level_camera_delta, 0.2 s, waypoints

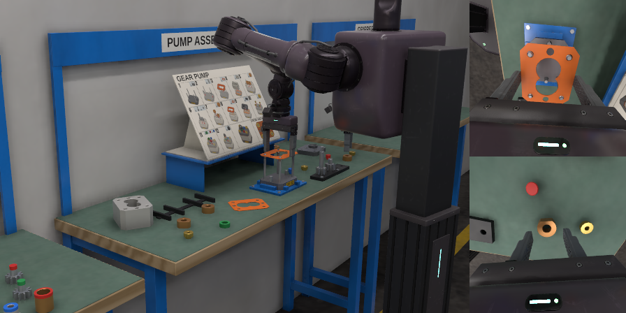R 452 539 2198, 0 100 0, 34 0 94, 52. L 151 469 1850, 0 100 0, -79 0 61, 91. Base. Camera 1444, 0 26 97, 100 -1 0

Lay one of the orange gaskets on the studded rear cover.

R500501499500501501500 L500530500500501500488 B500500500
